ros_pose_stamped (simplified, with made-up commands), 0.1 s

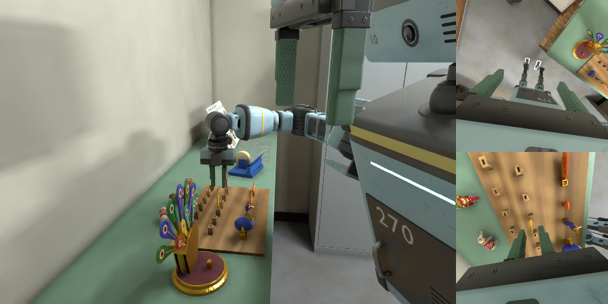R 351 -567 129, 1 2 -100, -94 35 0, 26. L 365 94 486, 0 0 -100, 0 -100 0, 110. Base. Camera 503 379 525, -18 -94 -28, -98 20 -1
right_pose: {position: {x: 0.3511, y: -0.5668, z: 0.1293}, orientation: {x: -0.568, y: 0.823, z: 0.006, w: 0.008}}
right_gripper: {position: 0.0260}
left_pose: {position: {x: 0.3653, y: 0.0944, z: 0.4861}, orientation: {x: 1.000, y: 0.001, z: 0.001, w: 0.001}}
left_gripper: {position: 0.1100}
base: {forward: 0.0000, left: 0.0000, turn_left: 0.000}

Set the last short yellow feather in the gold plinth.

right_pose: {position: {x: 0.3527, y: -0.5667, z: 0.1203}, orientation: {x: -0.568, y: 0.823, z: 0.006, w: 0.008}}
left_pose: {position: {x: 0.3653, y: 0.0944, z: 0.4860}, orientation: {x: 1.000, y: 0.001, z: 0.001, w: 0.001}}
